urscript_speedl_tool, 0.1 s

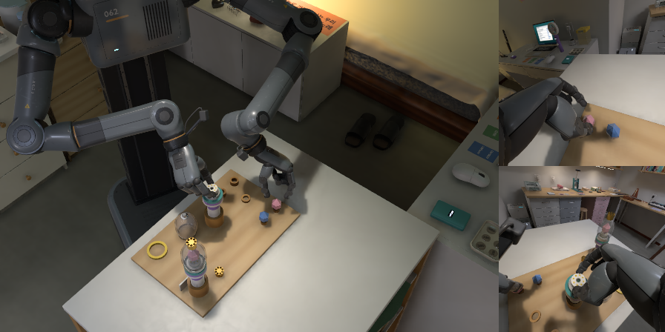R -115 1125 895, 45 89 6, -1 7 -100, 12, tips 16 26 123, 25 65 125, 6 45 64, -13 42 57. L 61 1197 935, -2 93 -36, -100 -5 -7, 21, tips 17 -21 124, 26 -72 125, 6 -44 75, -13 -40 67. Camera 1279, -1 76 65, 100 1 0

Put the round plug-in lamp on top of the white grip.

speedl(in_tool([-0.012, 0.000, 0.024, 0.00, 0.00, 0.00]), a=5) # right
rq_move(255) # right
set_thumb([0.000, 0.000, 0.000]) # right
set_index([0.000, 0.000, 0.000]) # right
set_middle([0.000, 0.000, 0.000]) # right
set_ring([0.000, 0.000, 0.000]) # right
speedl(in_tool([0.000, 0.000, 0.000, 0.00, 0.00, 0.00]), a=5) # left
rq_move(201) # left
set_thumb([0.000, 0.000, 0.000]) # left
set_index([0.000, 0.000, 0.000]) # left
set_middle([0.000, 0.000, 0.000]) # left
set_ring([0.000, 0.000, 0.000]) # left
